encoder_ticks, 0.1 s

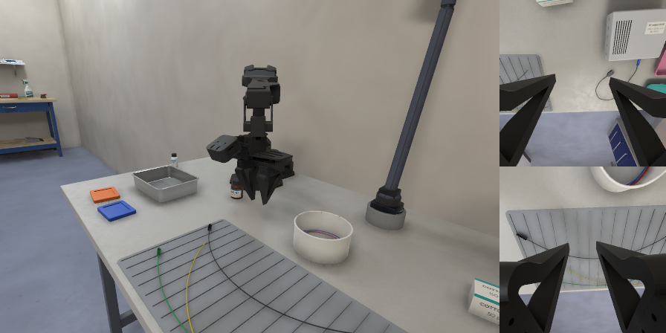R joints 45 23 74 2 82 43, 391 -131 140, -1 4 -100, -3 100 4, 33. L joints 30 -11 100 -4 89 27, 334 331 231, 5 5 -100, 5 100 5, 66. Camera 760 235 373, -65 -69 -30, -73 68 3
2560,2307,2891,2068,2981,2537,33,2386,1926,3189,2002,3064,2354,66

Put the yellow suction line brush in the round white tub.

2527,2317,2888,2062,2985,2759,33,2386,1926,3189,2002,3064,2354,66
